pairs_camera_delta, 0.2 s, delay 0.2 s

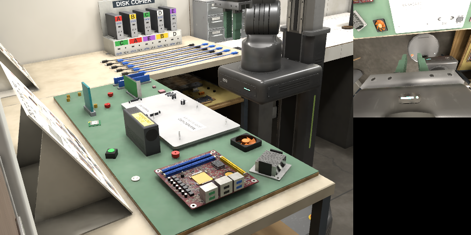R 159 -237 1039, 6 91 40, -50 -32 81, 28. Base. Camera 483, -6 -91 -41

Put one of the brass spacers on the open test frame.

position x=-93 y=+24 z=+38 rotation rx=+0.1 ry=-0.2 rz=+0.5 | base forward=+0 left=+0 turn_left=+0.0
